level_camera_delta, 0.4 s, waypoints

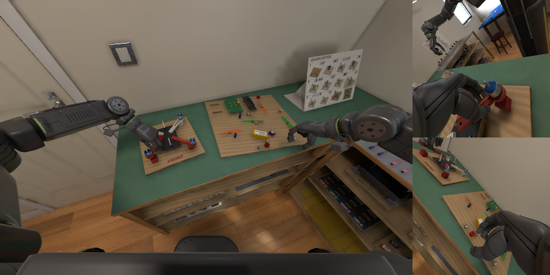R 323 390 300, 0 100 0, -49 0 87, 27, tips 13 19 105, 20 59 105, 5 59 105, -8 34 55, -18 32 50. L -228 480 346, 4 100 -2, -94 4 33, 14, tips 13 -27 104, 20 -53 105, 5 -53 104, -8 -36 47, -18 -35 43. Base. Head 0 50. Camera 563, 0 77 64, 100 0 0

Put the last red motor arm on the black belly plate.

R500500500500500500499t500500500i500499500m500500500l500500499 L499503500500500500486t500490497i499505499m500506498r500500500l500500500 B500500500
